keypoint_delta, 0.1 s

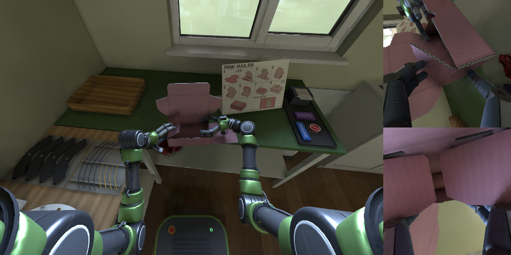R 57 611 487, -98 19 -3, 1 -8 -100, 74, tips 0 -46 146, 12 46 147, -12 45 147. L -119 608 441, 62 40 68, -44 89 -11, 77, tips 0 47 145, 12 -48 147, -12 -45 147. Base. Head 0 52. Camera 687, 0 79 62, 100 0 0

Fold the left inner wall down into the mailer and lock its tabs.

R499515500497493503498491494t500500500i500500500m500500500 L513487512473510500495545493t500495500i500505500m500505500 B500500500
